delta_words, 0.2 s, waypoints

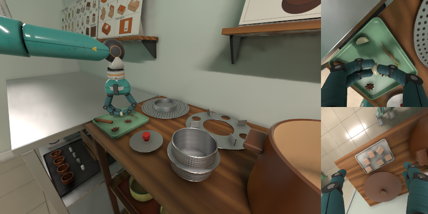R 467 70 -160, 0 100 0, -38 0 92, 126, tips 0 -75 146, 12 74 147, -12 74 147. L -158 245 454, -2 100 0, 99 2 10, 5, tips 0 13 129, 12 -8 130, -12 -10 131. Base. Head 42 25. Camera 271, 0 42 91, 100 0 0

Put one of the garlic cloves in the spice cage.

R right 0i500500500m500500500 L right 38 up 18 near 35 tipaway 0 close 5t500498499i500502499m500503499 B500500500
